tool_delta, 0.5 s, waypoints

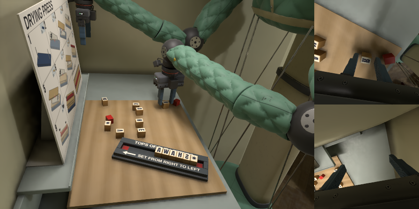R -276 272 959, 0 100 0, -9 0 100, 110. L 85 444 783, 0 100 0, 91 0 41, 41. Camera 487, 6 51 86, 99 -11 0

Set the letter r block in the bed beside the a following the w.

R500500500500500500500 L500501503500500500460
